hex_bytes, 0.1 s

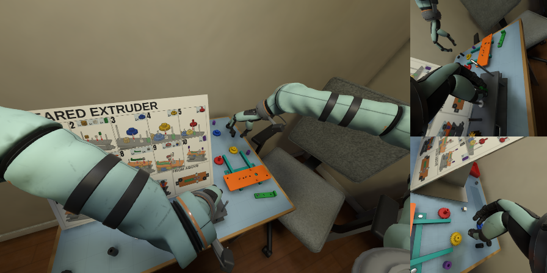R 160 368 389, 0 100 0, -91 0 41, 20, tips 13 23 104, 20 56 105, 5 55 105. L 56 414 142, 1 100 3, -47 3 -88, 4, tips 12 -29 104, 19 -44 106, 4 -47 105. Base. Head -21 29. Camera 481, 8 71 70, 99 -11 0

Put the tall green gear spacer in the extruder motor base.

800800800800800800A918007CE80080082D800800833800800800800800800800FFF7F384C81F80B7CF80C7FF7D5819800800800800800
